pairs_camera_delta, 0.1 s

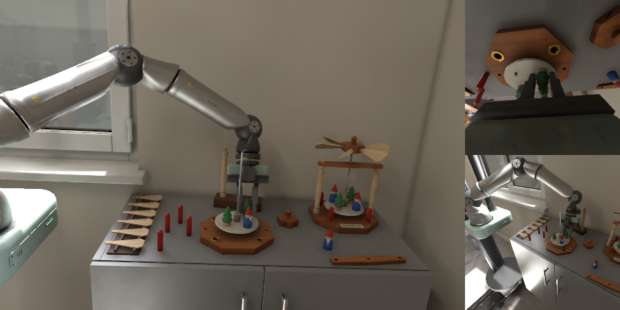R 39 149 1003, -2 100 -10, 100 3 5, 27. Camera 492, 5 -96 -29

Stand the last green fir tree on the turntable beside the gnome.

position x=+0 y=+0 z=+0 grip=+15
